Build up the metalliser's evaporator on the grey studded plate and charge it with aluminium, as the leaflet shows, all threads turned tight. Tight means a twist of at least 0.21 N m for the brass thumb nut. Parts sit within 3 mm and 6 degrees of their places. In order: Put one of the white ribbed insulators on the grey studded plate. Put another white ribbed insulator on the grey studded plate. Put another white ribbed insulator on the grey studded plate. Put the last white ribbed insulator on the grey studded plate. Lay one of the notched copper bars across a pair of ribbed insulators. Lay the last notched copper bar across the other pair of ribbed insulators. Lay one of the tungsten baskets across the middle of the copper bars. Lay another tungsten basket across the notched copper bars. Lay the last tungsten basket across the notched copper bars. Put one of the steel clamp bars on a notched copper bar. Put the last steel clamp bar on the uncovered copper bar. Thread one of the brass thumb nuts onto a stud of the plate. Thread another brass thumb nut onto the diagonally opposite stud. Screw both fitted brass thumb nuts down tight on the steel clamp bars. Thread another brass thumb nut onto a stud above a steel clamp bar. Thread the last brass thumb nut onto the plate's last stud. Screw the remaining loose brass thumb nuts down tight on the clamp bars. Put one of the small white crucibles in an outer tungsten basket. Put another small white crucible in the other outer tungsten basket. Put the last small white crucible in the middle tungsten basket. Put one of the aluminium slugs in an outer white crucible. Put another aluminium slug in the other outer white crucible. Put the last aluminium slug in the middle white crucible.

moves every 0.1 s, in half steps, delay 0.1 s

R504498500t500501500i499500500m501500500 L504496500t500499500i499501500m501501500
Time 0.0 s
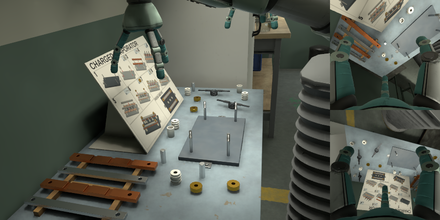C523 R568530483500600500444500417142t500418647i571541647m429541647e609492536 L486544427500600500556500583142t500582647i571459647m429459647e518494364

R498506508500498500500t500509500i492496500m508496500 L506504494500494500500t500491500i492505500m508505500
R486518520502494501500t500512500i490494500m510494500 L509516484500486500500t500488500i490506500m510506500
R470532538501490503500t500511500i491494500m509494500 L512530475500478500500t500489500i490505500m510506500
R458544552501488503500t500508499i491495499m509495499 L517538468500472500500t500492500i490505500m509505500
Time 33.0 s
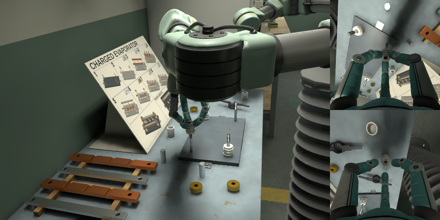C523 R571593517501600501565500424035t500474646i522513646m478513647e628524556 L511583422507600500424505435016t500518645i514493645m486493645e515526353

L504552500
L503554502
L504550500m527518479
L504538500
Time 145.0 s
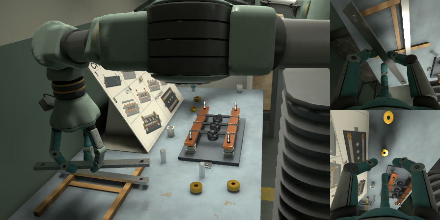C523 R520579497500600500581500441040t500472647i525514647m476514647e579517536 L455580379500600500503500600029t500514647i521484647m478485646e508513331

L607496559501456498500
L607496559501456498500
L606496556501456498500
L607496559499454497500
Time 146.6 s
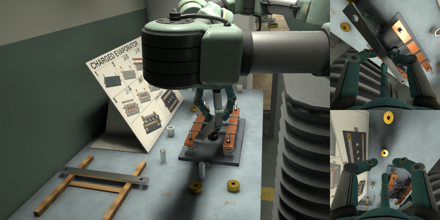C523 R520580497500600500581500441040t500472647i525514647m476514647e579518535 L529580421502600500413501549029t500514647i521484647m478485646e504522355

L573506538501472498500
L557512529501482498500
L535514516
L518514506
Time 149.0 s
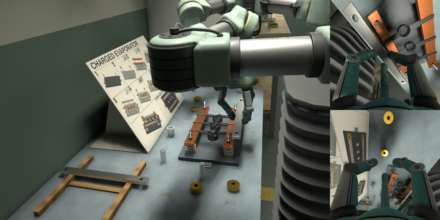C523 R520580497500600500581500441040t500472647i525514647m476514647e579517536 L544584430502600501405502530029t500514647i521484647m478485646e505528371

L497498510
L494498510500498500500
L494498510
L495498509
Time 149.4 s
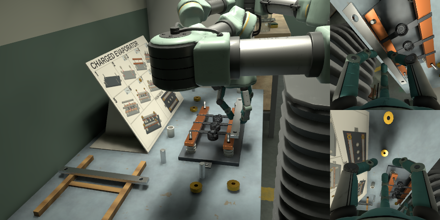C523 R520580497500600500581500441040t500472647i525514647m476514647e579517536 L544584431502600501405502530029t500514647i521484647m478485646e505528372

L495498509500500500500
L495498509
L495496509
L494496510
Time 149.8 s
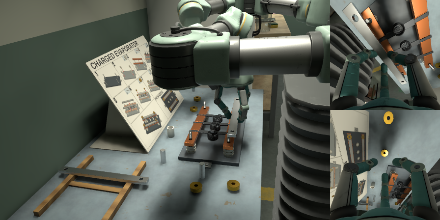C523 R520580497500600500581500441040t500472647i525514647m476514647e579517536 L542584434503600501404502529029t500514647i521484647m478485646e505528373

L497498510
L498500508
L498502503
L499504502
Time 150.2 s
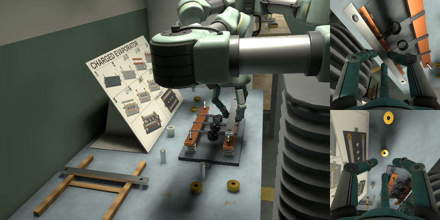C523 R520580497500600500581500441040t500472647i525514647m476514647e579517536 L541585436502600501404502530029t500514647i521484647m478485646e506528374

L501506498
L501506498
L502506497
L502496497t500499499i501505500m501504500
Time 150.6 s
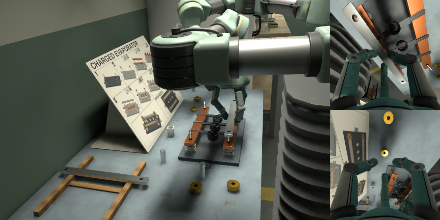C523 R520580497500600500581500441040t500472647i525514647m476514647e579517535 L541586436502600501404502530029t500514647i521484646m478485646e506529374

Lt500498499i501508500m501507500
Lt500496498i502511500m501509500
Lt500492497i501513499m502511499
Lt500488495i500514499m503511499
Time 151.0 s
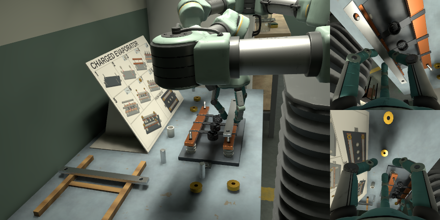C523 R520580497500600500581500441040t500472647i525514647m476514647e579517535 L541586436502600501404502530030t500518648i522486647m478486647e506529374

Lt500483493i499513498m503511498
hold
L501500498
L502500501
L503502502
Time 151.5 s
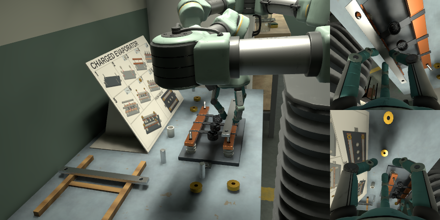C523 R520580497500600500581500441040t500472647i525514647m476514647e579517535 L541586436502600501404502529029t500519649i522489648m479488648e506529374

hold
L501502498t500493497i499498498m500499498
L500502496t500488495i498497497m498498498
L500502493t500483493i498496497m496497498
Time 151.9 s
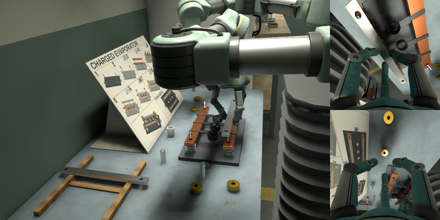C523 R520579497500600500581500441040t500472647i525514647m476514647e579517535 L541586436502600501404502529030t500519649i522488648m479488648e506529375

L501500491t500480491i498499498m497500498
Lt500480490i498505499m499505498
L500498496i499512500m501512499
L501498498
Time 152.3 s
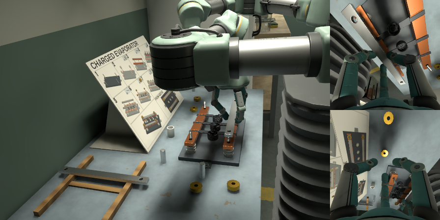C523 R520580497500600500581500441040t500472647i525514647m476514647e579517536 L541586436502600501404502530031t500512646i520480645m476481646e505529374

hold
Lt500503501i501509500m503509500
L504498498t500504501i501514499m504514500
L506498497t500505501i499515498m503517499
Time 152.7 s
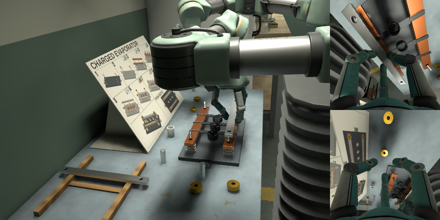C523 R520579497500600500581500441040t500472647i525514647m476514647e579517535 L541586436503600501405502530031t500513646i521481647m477482647e506529374

L505498496t500500499i499516498m504517498
Lt500494497i499515497m505516496
Lt500486494i499512497m506513495
L491500499
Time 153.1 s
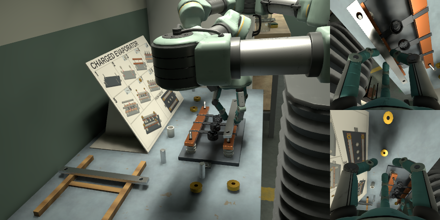C523 R520579497500600500581500441040t500472647i525514647m476514647e579517535 L542586436503600501405503530030t500522649i521491647m478491648e506529375

hold
Lt500486496i501495500m501495499
Lt500481494i501493500m501493498
Lt500481493i501493499m501493497
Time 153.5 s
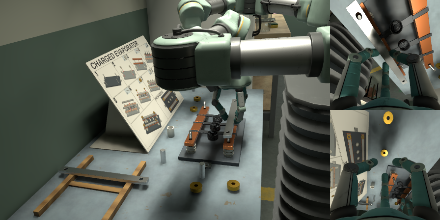C523 R520579497500600500581500441040t500472647i525514647m476514647e579518535 L542586436503600501405503530030t500519648i521488647m478488647e506529374

Lt500480491i501500499m502500497
Li501508499m503509497
Lt500487492i500515499m504517498
L508496495
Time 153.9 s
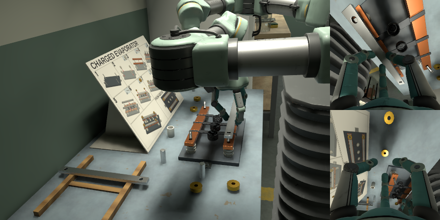C523 R520580497500600500581500441040t500472647i525514647m476514647e579517535 L540587436503600501404502529031t500510646i521479646m478479645e505529374

L505500496t500504500i500510500m501510501
L502506497t500503499i500514499m501514500
L499508497i499516499m502516500
L499496497t500496497i499516497m503517498
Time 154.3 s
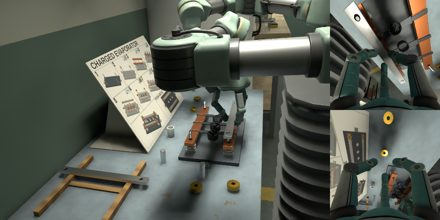C523 R520579497500600500581500441040t500472647i525514647m476514647e579517536 L542588436503600501405502530031t500518648i521486647m478486647e506530374

Lt500490496m504516497
Lt500483495m505514495
hold
hold
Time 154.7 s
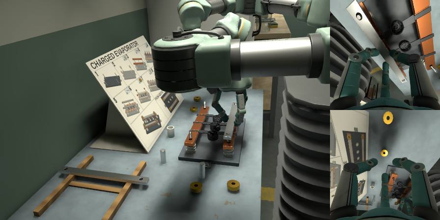C523 R520579497500600500581500441040t500472647i525514647m476514647e579518535 L542588436503600501405503530030t500520648i521489647m478490649e506530374

Lt500489496i500498498m500497497
Lt500485493i500497497m498495498
L495494497t500481490i501497497m497494498
L499496495t500481489i501502498m499500498
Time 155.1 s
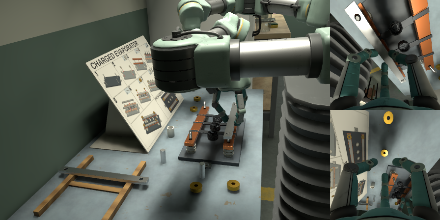C523 R520580497500600500581500441040t500472647i525514647m476514647e579517535 L541588436503600501405502530031t500516648i521484646m477484647e506530374

Lt500483489i501509499m501507497
L502498492t500486491i500515500m504515497
L503496495
L504496498t500503502i500509501m503510501
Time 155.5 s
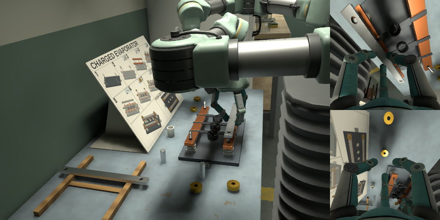C523 R520580497500600500581500441040t500472647i525514647m476514647e579517536 L541588436502600501404502530031t500512645i521481645m477481646e505530374

L503496499t500503503i501513500m502512501
L503496502t500501503i500515500m501515501
Lt500496501i500515499m502516500
L499498502t500490498i499515498m504516498
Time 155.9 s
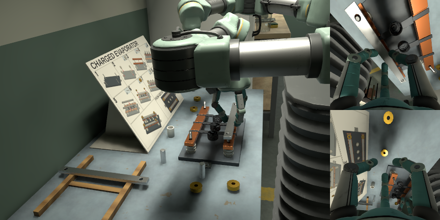C523 R520579497500600500581500441040t500472647i525514647m476514647e579517535 L542588436503600501405502530031t500519649i522487648m477487648e506530374

L498498499t500484494i499513496m505514495
L497498498
Lt500491494i499498498m498496498
L494496499i500496498m496493498
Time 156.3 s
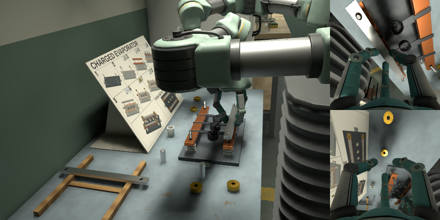C523 R520580497500600500581500441040t500472647i525514647m476514647e579518535 L542588436503600501405503530030t500520651i522489648m478489649e506530375

L493496500t500491494i501495498m495492498
L494496499t500489492i501500498m497497498
Lt500490493i500505498m501503498
L502498497t500499500i500504500m504505499
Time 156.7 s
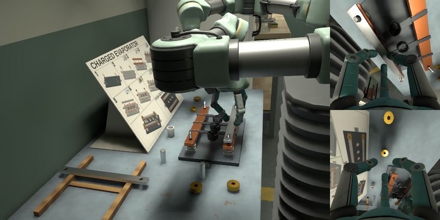C523 R520580497500600500581500441040t500472647i525514647m476514647e579517535 L541588436503600501404502529030t500511644i522484646m474482647e506530374

Lt500505504i499503501m504505500
L504500498t500507505m503503501
hold
L504498498t500502502
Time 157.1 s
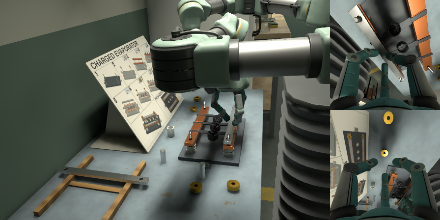C523 R520580497500600500581500441040t500472647i525514647m476514647e579517536 L541588436502600501404502529026t500512645i522488646m478487646e506530374

hold
L502498497t500511500m501501500
Lt500519500i507496500m493497500
Lt500518500m493496500
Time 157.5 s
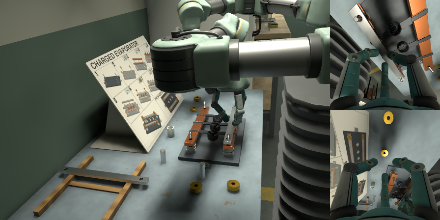C523 R520580497500600500581500441040t500472647i525514647m476514647e579517536 L541588436502600501404502530027t500515647i521488646m478487647e506530374

L501498498
hold
hold
hold
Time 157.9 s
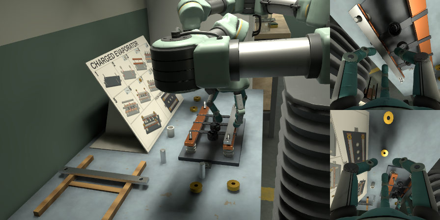C523 R520580497500600500581500441040t500472647i525514647m476514647e579517535 L541588436502600501404502530049t500533647i528484646m472483647e506530374

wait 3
L505500496499500502500t500503500i504498500m497498500
L508502495499500506500
L508506495
L508510495i501499500
L505512496
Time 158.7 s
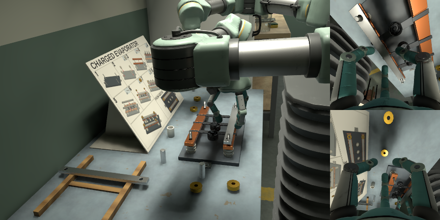C523 R520580497500600500581500441040t500472647i525514647m476514647e579517535 L542589436500600500404500530056t500536647i531482646m469482647e506530375

L502512497
L498506499
L496502500
L496498502
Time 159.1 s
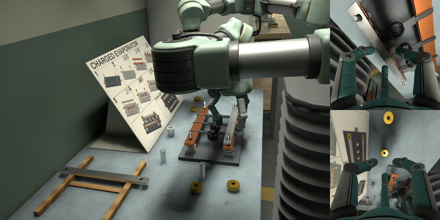C523 R520580497500600500581500441040t500472647i525514647m476514647e579517535 L542591436500600500404500530057t500536647i532482646m469482647e506532375

L496498502
L498498503
L498498503
L498498503
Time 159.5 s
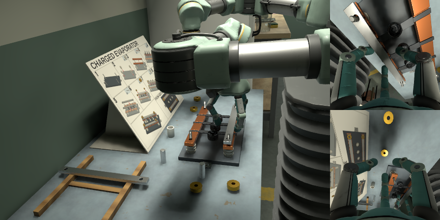C523 R520579497500600500581500441040t500472647i525514647m476514647e579517535 L541591436500600500404500529057t500536647i532481646m469481647e506531376

Lm499501500
L497498501m499502500
Li499502500
L503498499m499503500
L506498497i499503500
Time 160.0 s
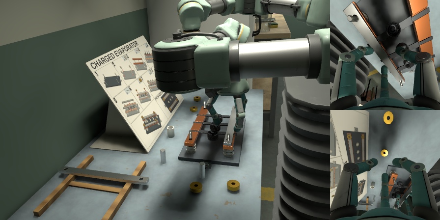C523 R520579497500600500581500441040t500472647i525514647m476514647e579517535 L541591437500600500405500530058t500536647i532480647m469480647e506531376

L510496494m498504500
L510494492i498503500
L510494492i499501500
L506496494i500499500m500499500
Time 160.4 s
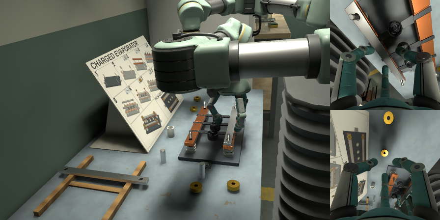C523 R520580497500600500581500441040t500472647i525514647m476514647e579518535 L542591437500600500404500530056t500536647i532483647m468483647e506531376

Lm501498500
hold
hold
L500482496
L494466494500498500500
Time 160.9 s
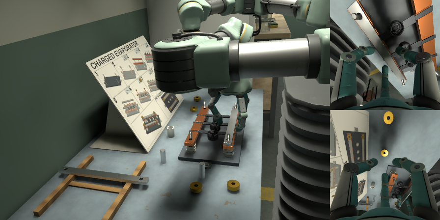C523 R520580497500600500581500441040t500472647i525514647m476514647e579517535 L542591436500600500404500530056t500536647i532482647m468482647e506531376

L476454486500486500500
L453458477500472500500
L431470467500460500500
L420482462500454500500
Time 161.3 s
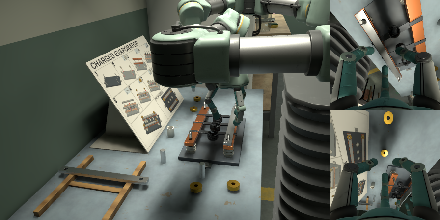C523 R520579497500600500581500441040t500472647i525514647m476514647e579517535 L538585435500600500403500523057t500536647i532482647m468482647e505527373

L416492462500454500500
L416496462500454500500
L416498462500454500500
L415498459500452500500
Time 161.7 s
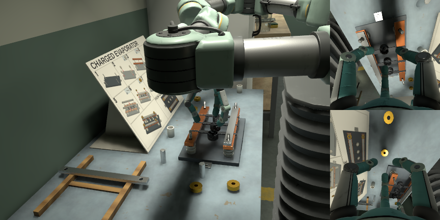C523 R520580497500600500581500441040t500472647i525514647m476514647e579517535 L524583428500600500400500495057t500536647i532482647m468482647e504526361

L415498459500452500500
L415498459500454500500
L416498462499454502500
L416498462499454502500
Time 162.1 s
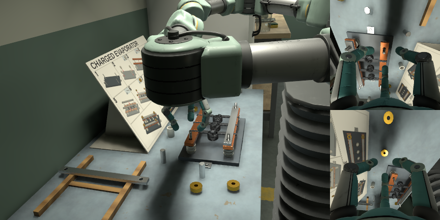C523 R520580497500600500581500441040t500472647i525514647m476514647e579517536 L508583422501600500406501466057t500536647i532482647m468482647e504527351

L416498462499454502500
L414498461502454501500
L416498462502454501500
L416498462500452500500
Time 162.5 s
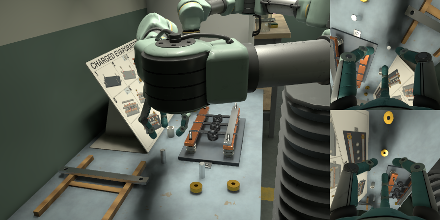C523 R520580497500600500581500441040t500472647i525514647m476514647e579517536 L493583415501600500419500441057t500536647i532482647m468482647e504527345

L416496462499454502500
L416496462499454502500
L416496462499454502500
L416500462499454502500
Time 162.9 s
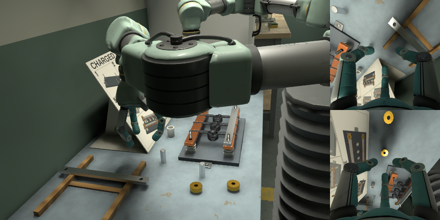C523 R520579497500600500581500441040t500472647i525514647m476514647e579517536 L477583408501600500439500420057t500536647i532482647m468482647e504527343

L417508463499454502500
L424520464501458503500
L444536474502472501500
L466546482
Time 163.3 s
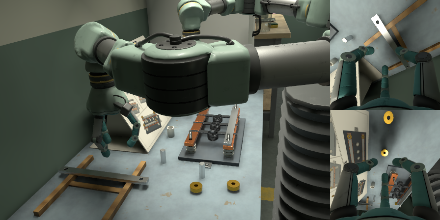C523 R520579497500600500581500441040t500472647i525514647m476514647e579517536 L462585402501600500464500407057t500536647i532482647m468482647e504528345

L488544493
L498532496499500502500
L503516499
L503506499
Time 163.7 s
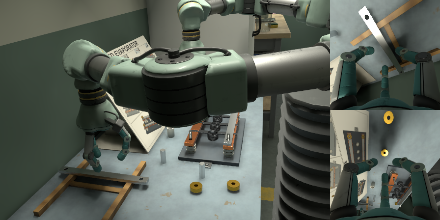C523 R520580497500600500581500441040t500472647i525514647m476514647e579517536 L457593400501600500469500405057t500536647i532482647m468482647e504532346

hold
hold
hold
L502516497t500497500i497502500m503502500
L502536497t500494498i493504498m507504498
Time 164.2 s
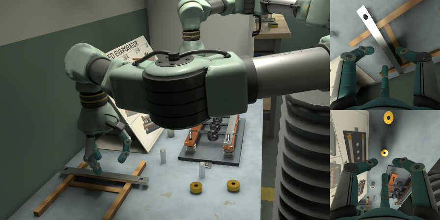C523 R520579497500600500581500441040t500472647i525514647m476514647e579517536 L457594400500600500469500405057t500536647i532482647m468482647e504533347

L503546495502498501500t500497500i497501500m503501500
L502538497t500493498i492505498m508505498
L504520498t500501501i501499501m499499501
L503506499500500500500i502499501
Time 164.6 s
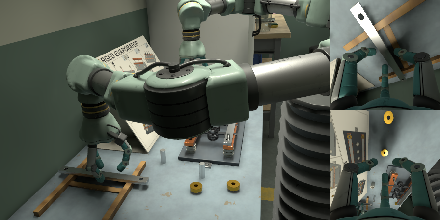C523 R520580497500600500581500441040t500472647i525514647m476514647e579517536 L457601400500600500470500405046t500531646i527484646m473485646e505537346

L503498499
hold
hold
Lt500489502i493504500m506504500
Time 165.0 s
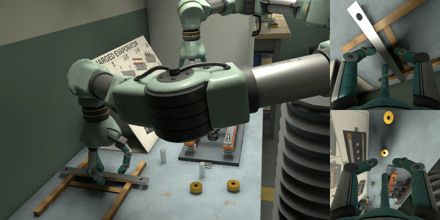C523 R520579497500600500581500441040t500472647i525514647m476514647e579517536 L457602400500600500470500405049t500532647i528484647m472484647e505538346

hold
Lt500487500
Lt500489498
Lt500491498m503502500
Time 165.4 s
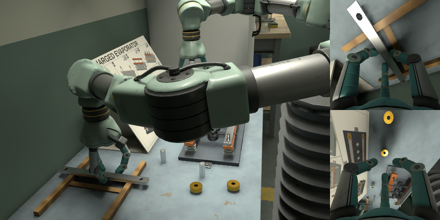C523 R520579497500600500581500441040t500472647i525514647m476514647e579517536 L457602400500600500470500405033t500521648i522487647m477487647e505538346

Lt500486496i498502499m504502499
Lt500482494i498503499m505504499
Lt500480492i497505498m505505498
Lt500479490i497509498m505509498
